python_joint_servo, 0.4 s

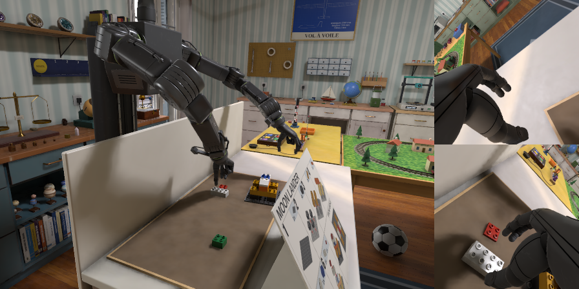R joints 73 25 -128 101 43 -16 23, 355 2 73, 0 0 -100, 9 100 0, 56, tips 13 4 105, 20 73 105, 6 73 105, -8 34 55, -18 33 50. L joints 62 50 -90 90 35 -48 67, 578 250 150, 0 0 -100, -100 -5 0, 56, tips 13 -5 104, 20 -73 105, 5 -73 105, -9 -33 56, -18 -32 50. Torso joints 842. Base. Camera 643 -920 481, -30 91 -27, 95 32 3
right.servo_j([1.272, 0.435, -2.225, 1.769, 0.744, -0.274, 0.396])
right.gripper.move(0.056)
right.move_thumb(0.013, 0.004, 0.105)
right.move_index(0.020, 0.073, 0.105)
right.move_middle(0.006, 0.073, 0.105)
right.move_ring(-0.008, 0.034, 0.055)
right.move_little(-0.018, 0.033, 0.050)
left.servo_j([1.085, 0.866, -1.567, 1.578, 0.607, -0.844, 1.161])
left.gripper.move(0.056)
left.move_thumb(0.013, -0.005, 0.104)
left.move_index(0.020, -0.073, 0.105)
left.move_middle(0.005, -0.073, 0.105)
left.move_ring(-0.009, -0.033, 0.056)
left.move_little(-0.018, -0.032, 0.050)
torso.move(0.842)
base.move(0.000, 0.000, 0.000)

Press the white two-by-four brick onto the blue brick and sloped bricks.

right.servo_j([1.235, 0.415, -2.229, 1.713, 0.736, -0.250, 0.387])
right.gripper.move(0.047)
right.move_thumb(0.013, 0.009, 0.105)
right.move_index(0.020, 0.068, 0.105)
right.move_middle(0.006, 0.068, 0.105)
left.move_middle(0.005, -0.074, 0.105)
